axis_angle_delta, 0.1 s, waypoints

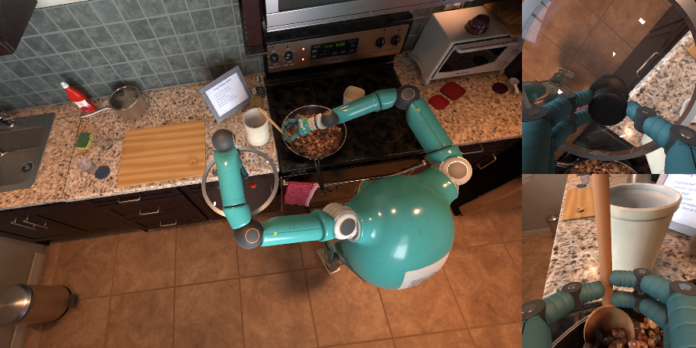R 565 224 106, 39 79 -47, 90 -44 0, 4, tips 0 -13 130, 12 9 131, -12 9 131. L 377 500 243, -1 -1 -100, 93 37 -1, 33, tips 0 26 145, 12 -24 146, -12 -24 146. Base. Camera -84 507 1124, 43 -9 -90, -37 -93 -8

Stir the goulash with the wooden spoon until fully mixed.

right position: 1.3 -5.5 -0.7; rotation: 0.12 -0.14 -0.98 2.7; gripper: 0.0; thumb: 0.0 1.7 -1.3; index: 0.0 -1.5 -1.0; middle: 0.0 -1.4 -0.9
left position: 0.0 -0.2 0.3; gripper: 1.9; thumb: 0.0 -3.0 -1.2; index: 0.0 2.4 -0.9; middle: 0.0 2.4 -1.0
base: 0.0 0.0 0.0
